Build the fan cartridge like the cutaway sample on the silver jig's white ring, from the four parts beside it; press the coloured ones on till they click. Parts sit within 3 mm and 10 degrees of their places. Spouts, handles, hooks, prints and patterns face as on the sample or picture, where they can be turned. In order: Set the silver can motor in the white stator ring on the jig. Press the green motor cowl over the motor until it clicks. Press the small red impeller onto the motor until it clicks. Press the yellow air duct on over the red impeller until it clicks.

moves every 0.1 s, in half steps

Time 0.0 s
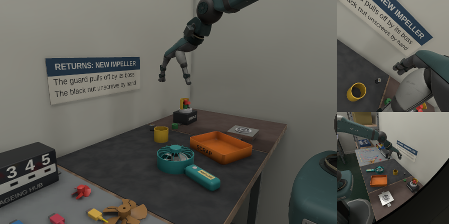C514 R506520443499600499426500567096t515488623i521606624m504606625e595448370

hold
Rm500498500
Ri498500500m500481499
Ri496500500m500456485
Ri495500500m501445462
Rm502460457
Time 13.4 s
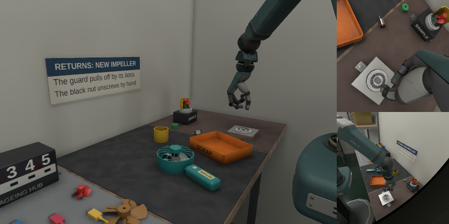C514 R574546462546585475433552552000t523542622i518561608m506543574e594440392

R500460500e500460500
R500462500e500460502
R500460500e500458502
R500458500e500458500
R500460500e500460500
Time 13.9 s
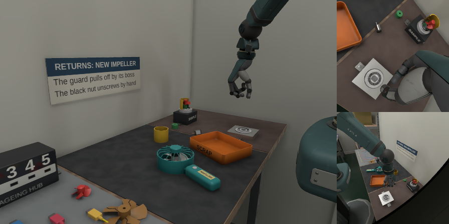C514 R574535462546585475433552552000t523542622i518561608m506543574e594429392

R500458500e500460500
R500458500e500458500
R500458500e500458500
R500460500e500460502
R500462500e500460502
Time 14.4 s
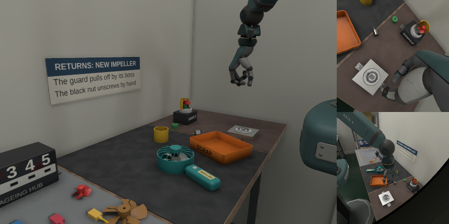C514 R574524462546585475433552552000t523542622i518561608m506543574e594418392

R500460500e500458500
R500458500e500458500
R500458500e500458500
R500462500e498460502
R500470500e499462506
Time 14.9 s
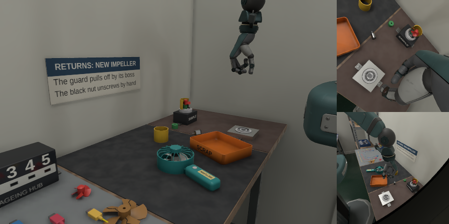C514 R574514462546585475433552552000t523542622i518561608m506543574e594407392

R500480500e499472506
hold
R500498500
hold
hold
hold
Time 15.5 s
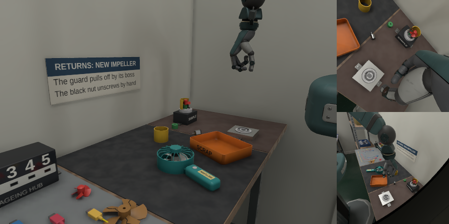C514 R574512462546585475433552552000t523542622i518561608m506543574e594403393

Rt500499500i500501501
Rt498490503i498509510
Rt495471506i497525517
Rt494456503i498534514
Rt494458498i499530505
Rt496473495i500519498
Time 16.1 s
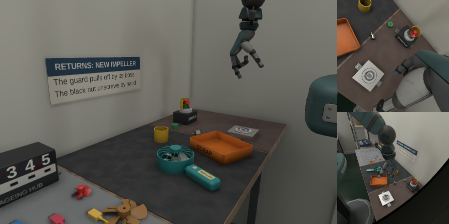C514 R574512462546585475433552552055t517501626i515597626m506543574e594403392

Ri500509498
hold
hold
hold
R491482498500498500500t500516501i500488501
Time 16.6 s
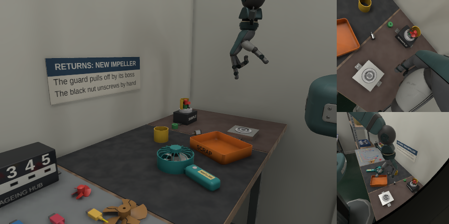C514 R574512462546585475433552552071t515488623i515604624m506543574e594403392

R475468497502494502500t500518501i500487501
R442470495507490503500t500515501i500487500
R411482491511488506500t500514500i500489500
R394492488516488509500t500515500i500488500
R389500487519490513500t500514500i500488500
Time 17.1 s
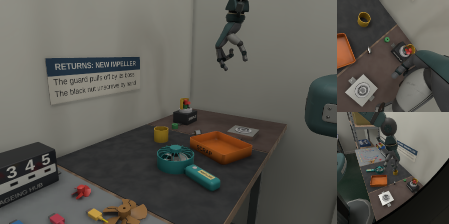C514 R557506461545588486426545550035t515513624i515583625m506543574e591402388

R391510485517492515500i500488500
R395526486518494517500t501506499i501492499m500500499
R412556489516498517500t501500500i500496500m500500501
R435582490516504519500t501503499i501494499m499500500
R455600490514508520500t501517496i502481495m500500498
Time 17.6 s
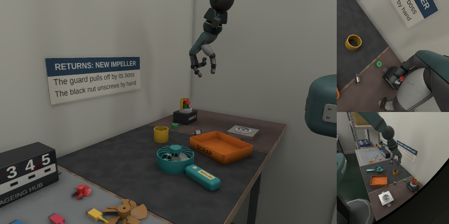C514 R533517459531595501419526553020t516522624i516571625m506543574e583404391

R470608492514510520500t500504499i500495499m500500499
R480612494514512522500t499495502i498507502m500500501
R489612496514512522500
R495610495512512520500i499506501
R497602496509510516500t500498500
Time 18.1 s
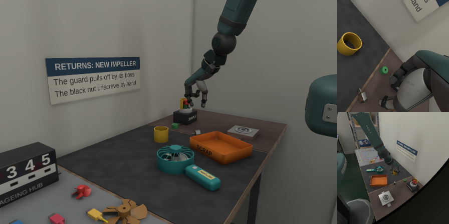C514 R527547458514598510422505562019t515523625i515571625m506543574e571415404

R498580498
R500552498503502504500
R502528498
R502514500
R500506500
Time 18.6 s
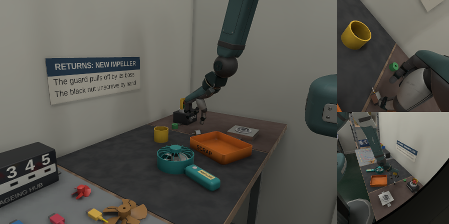C514 R527560458510599512423500564020t515522624i515571625m506543574e565424412

hold
hold
R502516502
R505534503500502500500
R505542505
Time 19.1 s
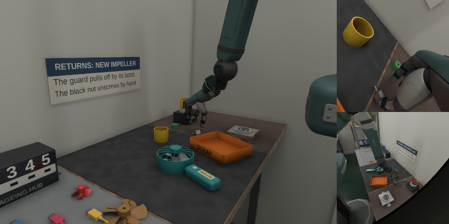C514 R527563458510599512424500565020t515522624i515571625m506543574e563427414

R505540503
R503530504
R503520504
R502510502
R502506500
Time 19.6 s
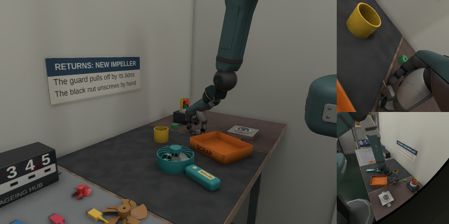C514 R528571459511599512424500565020t515522624i515571625m506543574e561433418

hold
hold
hold
Rt500506500i500496500
hold
Rt500505500i500496500
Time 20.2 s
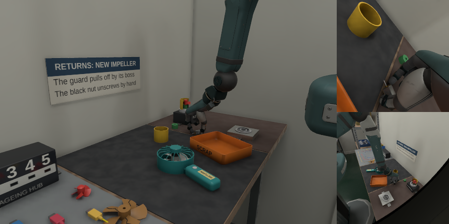C514 R528571459511599512424500565014t515527624i515568625m506543574e561433418

Rt500505500i500496500
Rt500504500i500496500
Rt500504500i500495500
Rt500504500i500495500
Rt500505500i500495500
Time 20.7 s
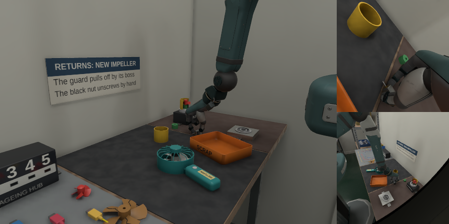C514 R528571459511599512424500565005t515532625i515562626m506543574e561433418

Rt500505500i500495500
Rt501503499i501496499
Rt501509497i502491497m500500497
Rt502515494i503486494
R500490500500502502500m500500497
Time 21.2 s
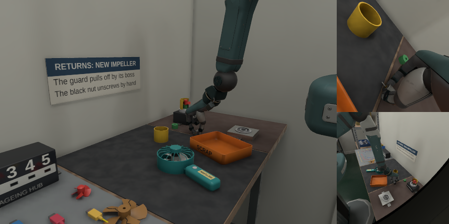C514 R528571459510599512424500565002t515534624i517559625m506543572e561433418

R500472500499504504500t502516495i502485495m500500497
R502466502498510509500i501486495m500500497
R502474502497520517500m500500497
R504482501496526523500m500500497
R505486503496526523500
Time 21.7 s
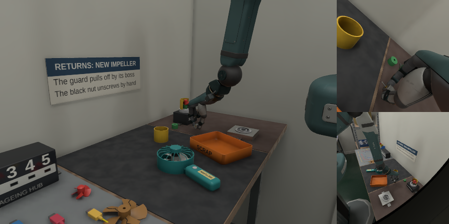C514 R528564459499600510436492577002t515534624i516559625m506544567e564429416

R505488503496526523500m500500497
R507488503497526525500
R509488504497526525500m500500497
R509490504497526525500
R509492506497524525500
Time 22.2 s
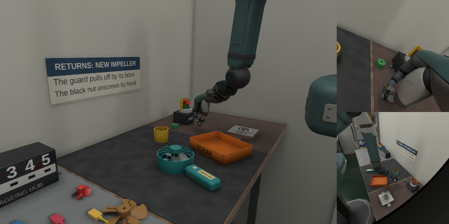C514 R529561460478597509460482590002t515534624i516559625m506544564e565429417

R509494506497524525500m500501499
R509494506497524527500
R512494508497524527500
R512496508497524527500
R512498508495522527500
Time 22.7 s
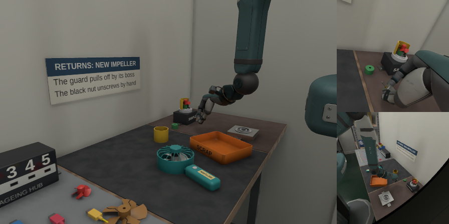C514 R531559462456589513486479597003t515534624i516559625m506545563e566431421

R512498510495522527500
R514500509498522529500
R514502507498520529500
R512504508496520529500
R512504510496520529500
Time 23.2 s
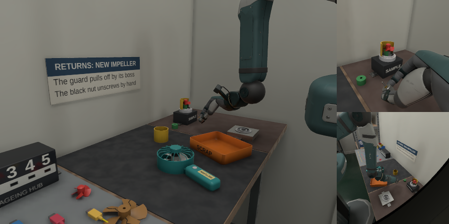C514 R534559465437575521511482598003t515534624i516559625m506545563e566438425

R512506510496518529500
R512508508496518531500
R509510506496518533500
R509512506496516533500
R509514504496514531500
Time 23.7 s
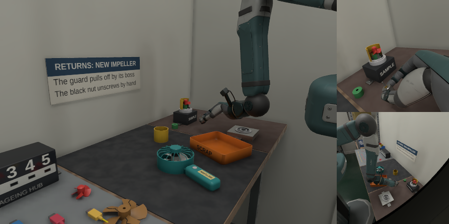C514 R536561467422555530531492595003t515534624i516559625m506545563e565448431

R507520503498512529500
R505532503498510529500
R504538501498508521500
R502534502
R502524500
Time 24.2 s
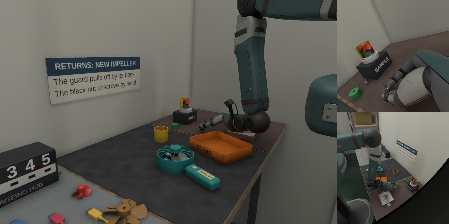C514 R536568467415541534538500593003t515534624i516559625m506545563e564462436

R502514500500500500500
R500506500
R500502500
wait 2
Rt501508498i501493498
Rt500499500i500499500
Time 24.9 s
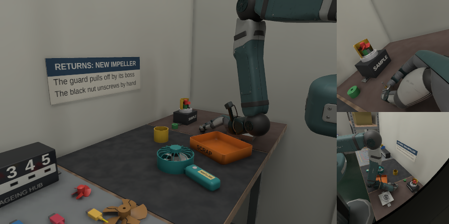C514 R536569467415541535538500593004t515534625i516559625m506545563e563464436

Rt500498500i500502500
Rt500496500i500504500
Rt501490500i500511500m500500502
Rt500487500i499514500m500497504
Rt500490500i499510500m500499507
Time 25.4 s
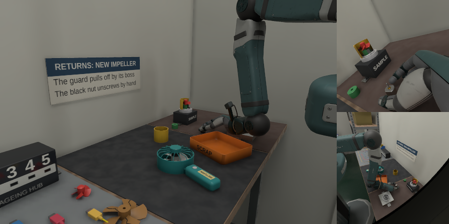C514 R536569467415541534538500593021t515522625i515572625m506543566e563464436

Rt500495500i500504500m500500506
Rt500499500m500501506
Rm500500504
R502498500m500500503
R506494499
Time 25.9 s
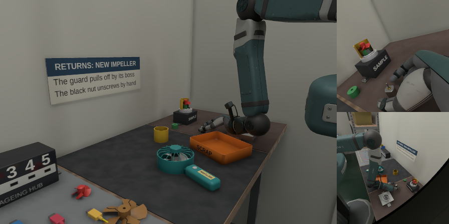C514 R537569467416541535538500593025t515519625i515574625m506543574e563464436

R509486496500502500500
R515474493
R517456493500504500500
R517438493
R513434493
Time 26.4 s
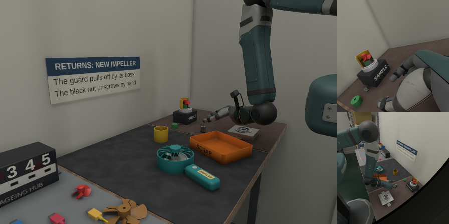C514 R541558466416541536540500592025t515519625i515574625m506543574e566454435

R507444496
R504464499
R500484500
R500496500500500502500
hold
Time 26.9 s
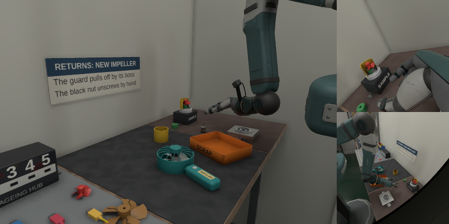C514 R541551465416541537540500591025t515519625i515574625m506543574e568446432

hold
Rt500499500i500502501
Rt500493501i499509502
Rt500482501i499520501
Rt500474499i500525498
Rt500476497i501521496
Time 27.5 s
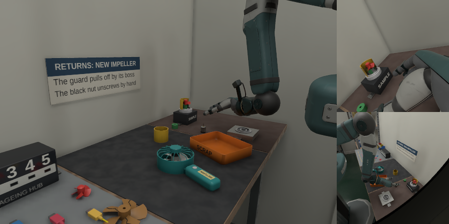C514 R541551465416540537540500591058t515498625i515598626m506543574e568446432

hold
hold
hold
hold
R498500500498500498500t500502501i500498501
R495500503490498490500t501515501i500482499
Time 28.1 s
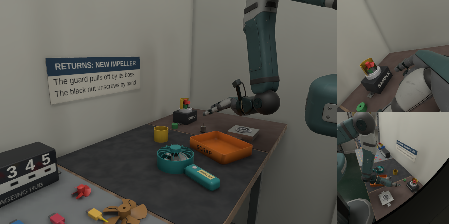C514 R541552465417542536540501592070t515489623i515604624m506543574e568446432

R493500505482496481500t501516500
R493498504477494476500t500513497i500487494
R493498504475494474500t500509493i501487484
R493498505475492474500t500511485i501489485
R493500505477492476500t501510486i501490490
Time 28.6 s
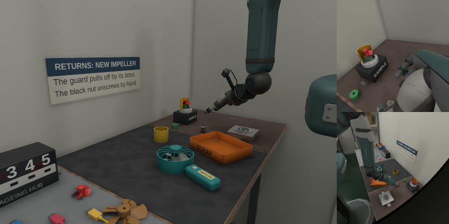C514 R539552466427565520536512592032t516513613i516576608m506543574e572430423

R495500505475492476500t501511490i501491498
R495500505475490476500t501511496i501488500
R495500505475490476500t501510498i501488500
R495502507475490476500t501509499i501495500
R493502507473490477500i501496500
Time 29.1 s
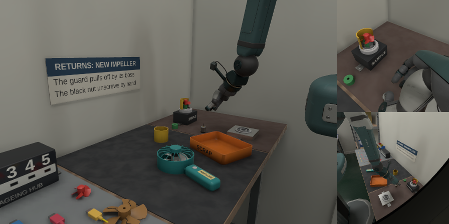C514 R538554467442581497532526591010t517528606i518563608m506543574e575422416

R495504505473490479500t500506500i500498500
R495504505473488479500t499496500i500496499
R495504505473488479500t500503498i501491496m500500498
R495504505474488481500t500502500i500500501m500500501
R495506505474488481500i500503501m500500501
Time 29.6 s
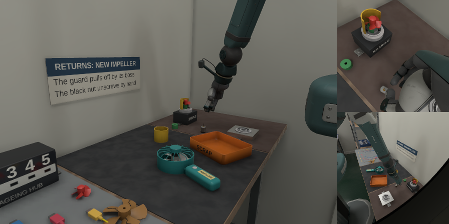C514 R537555467459587471529543586004t517532606i519558607m506543574e575422416

R497506505472488481500t501501500i500502501
R497506505472488481500t500501500i499502500
R495508505472488483500t500501500
R495510505475488485500i500501500
R497516505482492489500
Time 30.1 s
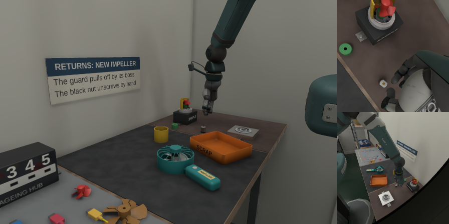C514 R537557467477581446528559576004t518533606i518561608m506543574e571429421

R498522502491496494500
R498518500
R498510500
R500504500500500500500
hold
hold
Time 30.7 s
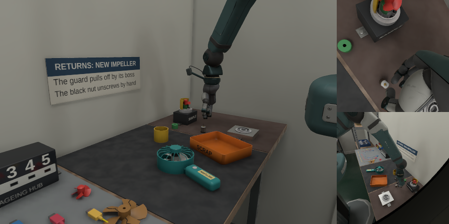C514 R537560468479580443528560575004t518533606i518561608m506543574e570433424

R500500500t500498507
Rt500503509
Rt500501509
Rt499500506
Rt499497505
Rt499497504
